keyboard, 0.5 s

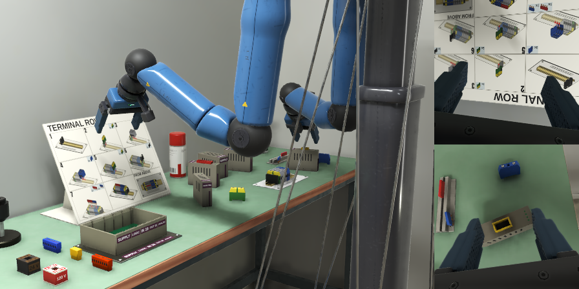R 318 369 1977, 34 76 56, 85 0 -52, 62. L -263 243 1482, -37 74 56, -83 0 -55, 94. Base. Camera 490, 0 20 98, 100 0 0

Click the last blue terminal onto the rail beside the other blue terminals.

R> d65 f12 w91 k2 q3 j1
